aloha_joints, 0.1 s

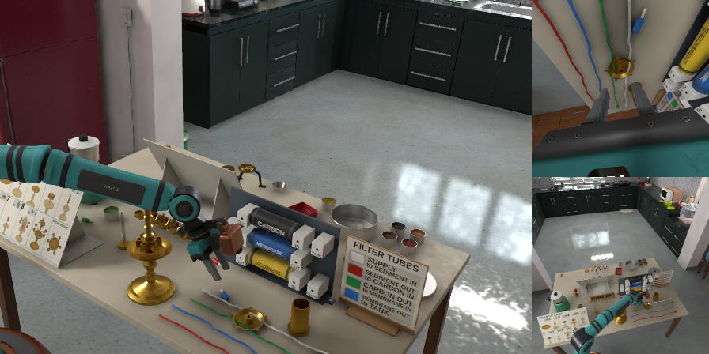R joints 36 8 97 -10 48 32, 672 -473 160, 29 -37 -88, 87 48 9, 40. Base. Camera -71 -1615 1173, 54 70 -46, 81 -59 5
[0.620, 0.139, 1.700, -0.183, 0.832, 0.564, 0.37, 0.000, 0.000, 0.000]

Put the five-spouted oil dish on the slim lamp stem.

[0.655, 0.201, 1.755, -0.142, 0.580, 0.328, 0.37, 0.000, 0.000, 0.000]
